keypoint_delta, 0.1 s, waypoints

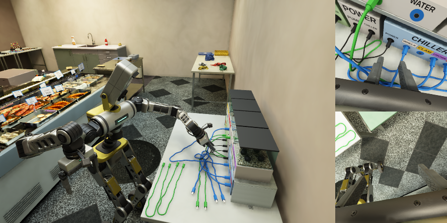R -327 549 532, 0 100 0, -52 0 -86, 110. L 278 769 1006, 66 75 0, -1 1 -100, 32. Base. Camera 911, -1 45 89, 100 2 0

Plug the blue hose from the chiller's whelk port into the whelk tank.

R500500501 L489512582509500545481501541 B501500500
